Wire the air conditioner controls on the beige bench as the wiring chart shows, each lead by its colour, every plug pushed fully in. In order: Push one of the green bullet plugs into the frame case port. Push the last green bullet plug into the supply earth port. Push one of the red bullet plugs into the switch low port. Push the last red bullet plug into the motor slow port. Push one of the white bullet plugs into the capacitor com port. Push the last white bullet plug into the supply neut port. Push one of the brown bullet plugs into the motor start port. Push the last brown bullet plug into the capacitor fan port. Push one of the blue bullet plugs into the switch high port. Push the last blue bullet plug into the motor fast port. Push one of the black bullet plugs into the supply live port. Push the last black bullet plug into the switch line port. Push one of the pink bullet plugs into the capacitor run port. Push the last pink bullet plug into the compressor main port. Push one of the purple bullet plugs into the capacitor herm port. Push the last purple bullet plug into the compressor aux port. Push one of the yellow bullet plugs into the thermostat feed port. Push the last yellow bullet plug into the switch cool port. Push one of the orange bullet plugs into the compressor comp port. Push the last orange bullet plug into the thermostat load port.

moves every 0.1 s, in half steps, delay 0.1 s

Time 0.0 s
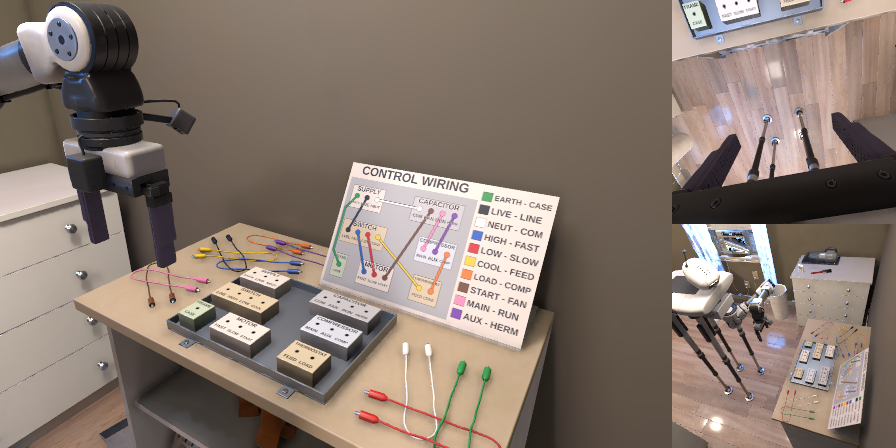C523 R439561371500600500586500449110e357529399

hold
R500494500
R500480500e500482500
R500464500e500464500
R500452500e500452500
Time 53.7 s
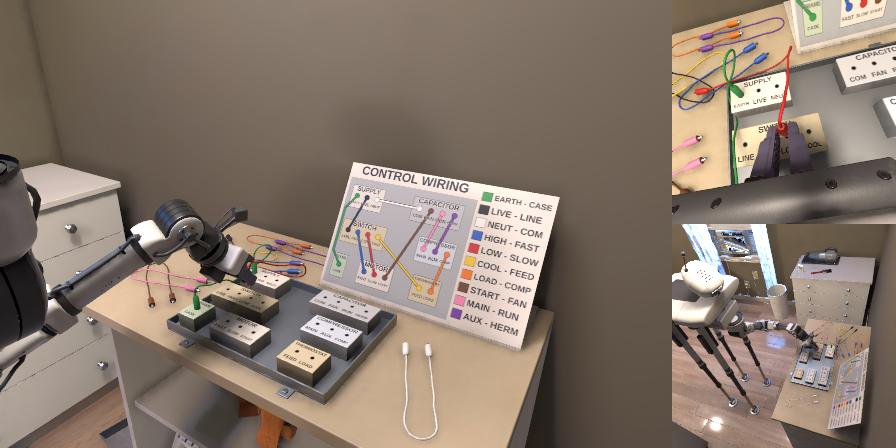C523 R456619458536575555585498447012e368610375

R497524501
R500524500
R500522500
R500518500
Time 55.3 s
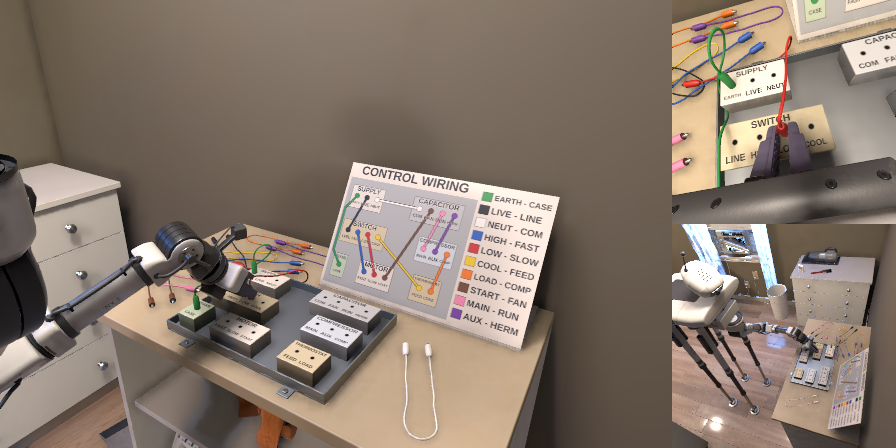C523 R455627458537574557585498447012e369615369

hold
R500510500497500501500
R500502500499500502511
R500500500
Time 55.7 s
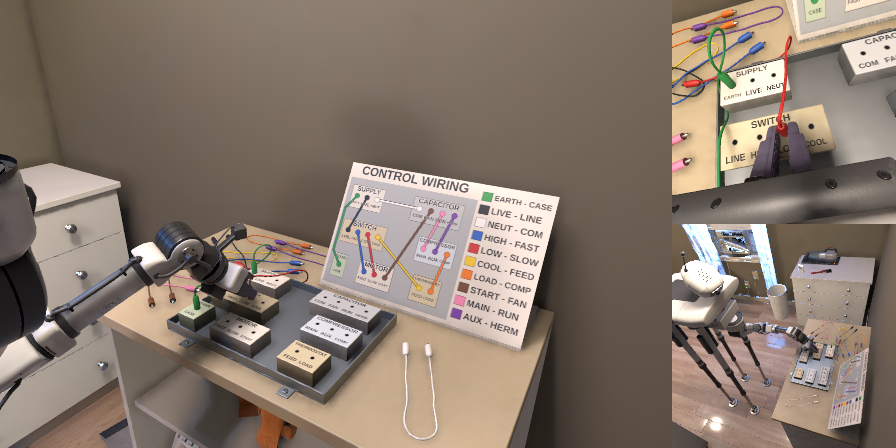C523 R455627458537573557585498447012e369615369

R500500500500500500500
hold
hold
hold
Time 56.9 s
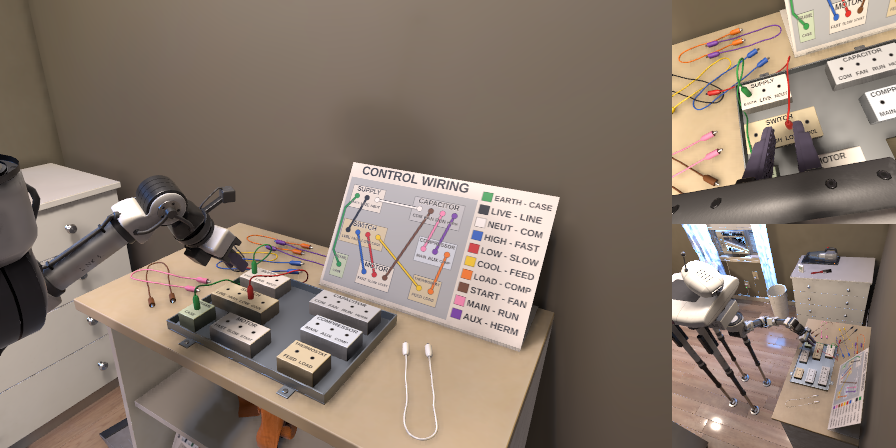C523 R451605454538578550581499441023e363601379

R493450554467556535500
R491478560470562541500
R486494561473562544500
R484502562478562547500e575394571
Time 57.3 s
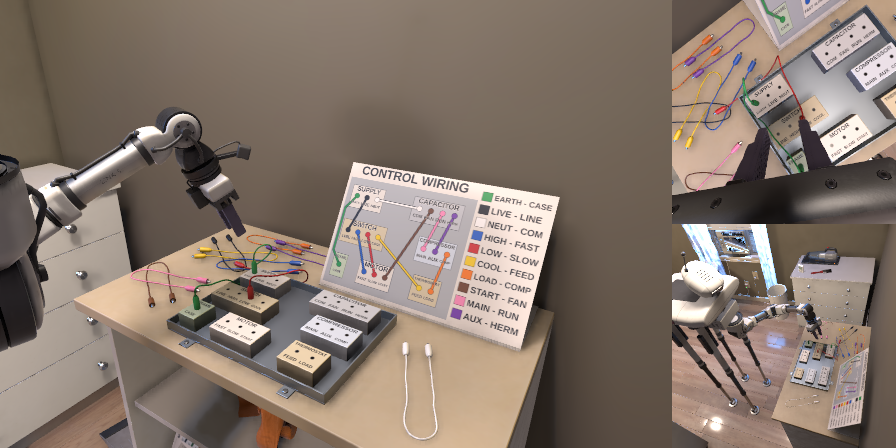C523 R450593465530593519553500415036e369575400

R480502567486562550500e584386564
R479502571493562553500
R477502575499562554500e596404540
R476502578505562554500e588422527
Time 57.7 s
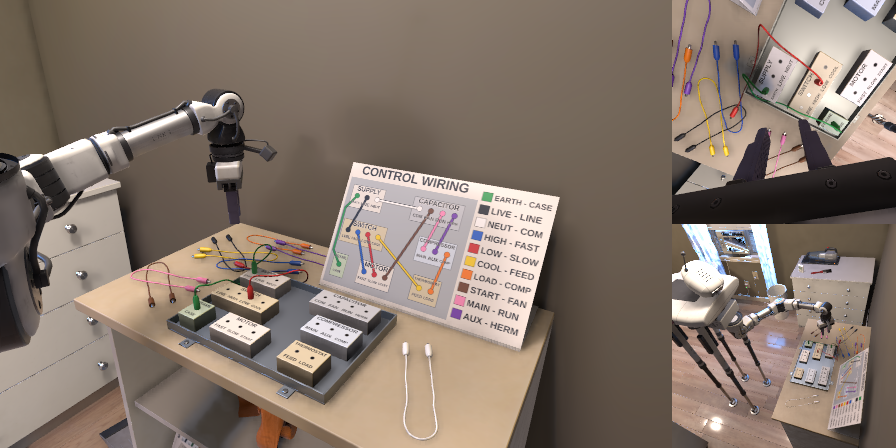C523 R447593478500600500510500401036e387554414

R475500582512562554500
R479516584517562552500
R481538584522562549500
R484576573522554541500
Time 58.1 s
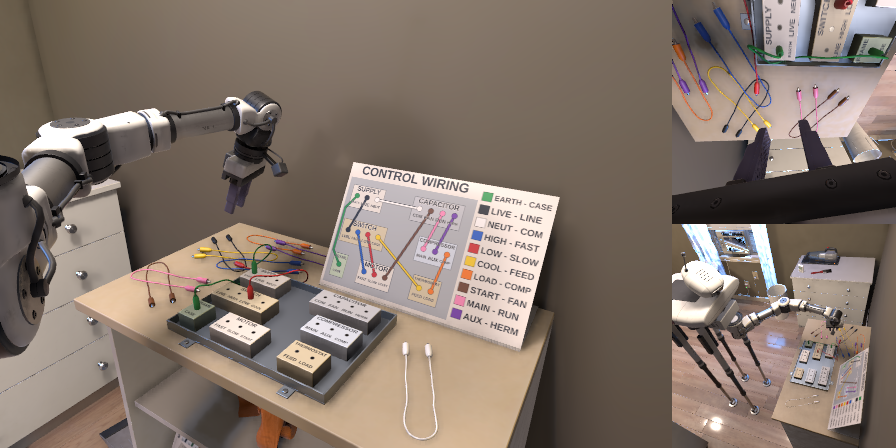C523 R442595497462591517461501408036e406543419

R489606558521542532500
R492618542516530522500
R495612528512522515500
R496588518510514508500
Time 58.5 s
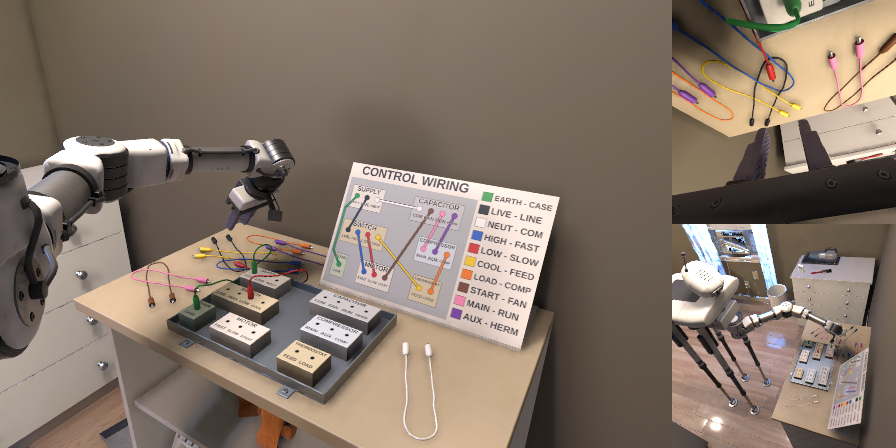C523 R440615508452578539437500422036e408554420

R499564510507510504500
R500534506
hold
R500502500
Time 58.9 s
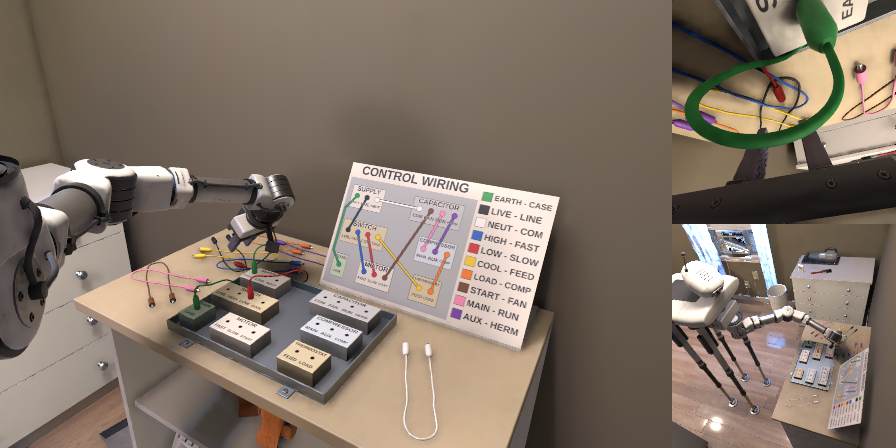C523 R440626510452575545433501426036e409559420

hold
hold
hold
R499526497499494497500
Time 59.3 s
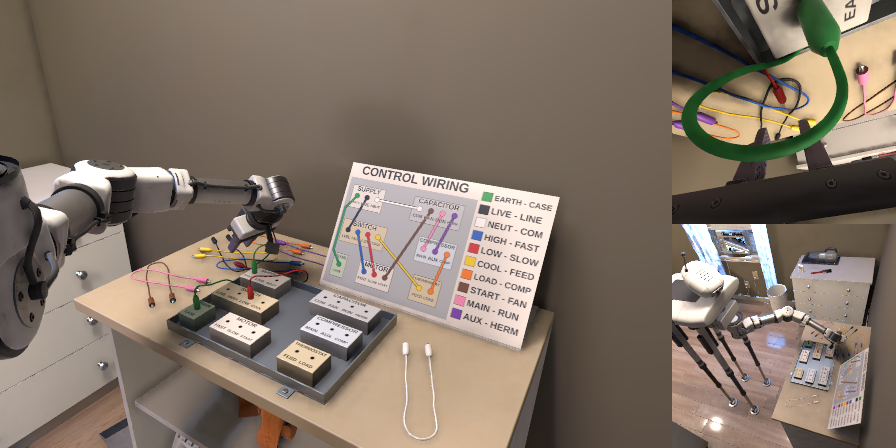C523 R440626510452575545433501426036e408559419

R499550496497490497500
R499560496497490497500
R499548497499492497500
R499528497
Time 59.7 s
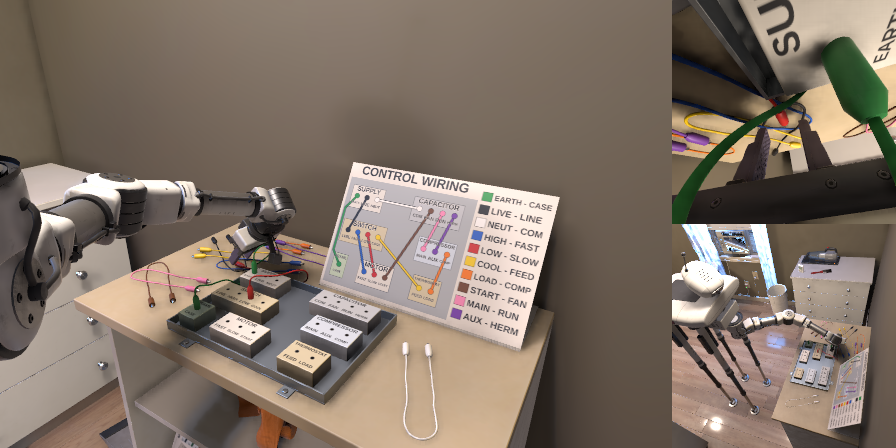C523 R440636509451577540438501422036e412564419

hold
R500502500
R500502500500500500490
R500502500500500500490e502492501
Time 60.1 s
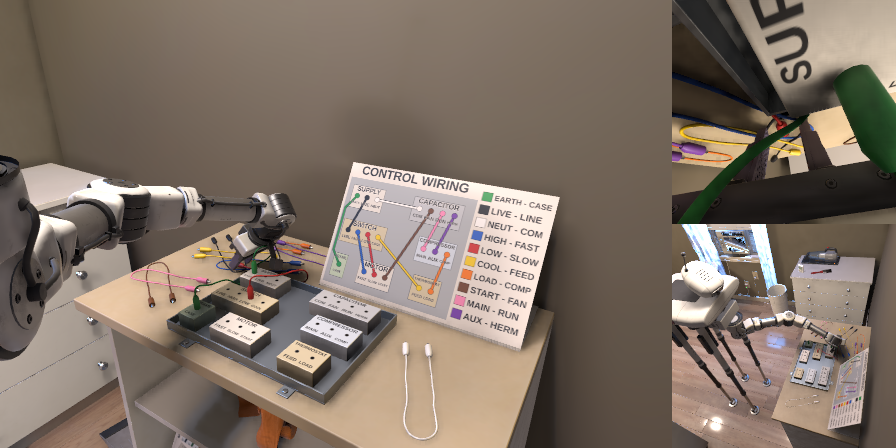C523 R440638509451577540438501421036e413567419

R500500500500500500490
R500500500500500500490
R500502500500500500474
hold
